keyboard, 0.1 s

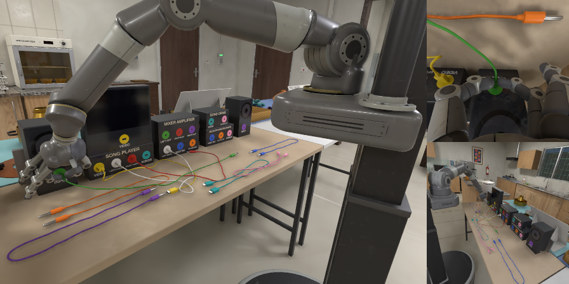R -475 375 693, -38 87 31, -69 -5 -72, 5, tips 0 -19 158, 30 94 176, 0 9 162, -30 94 176. Base. Camera 437, 1 32 95, 100 -4 0

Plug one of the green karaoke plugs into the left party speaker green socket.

> x5 thumb 0 -21 13 middle 0 31 25
